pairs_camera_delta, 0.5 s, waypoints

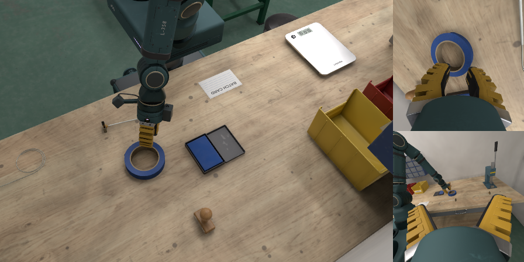R -586 -505 936, 54 76 -36, -84 44 -31, 87. L -129 14 972, -12 79 60, 15 -58 80, 33. Camera 1808, 6 -53 -85

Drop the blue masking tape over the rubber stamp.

R: position x=+0 y=+0 z=+0 grip=+1 | L: position x=-6 y=+22 z=+42 grip=-1
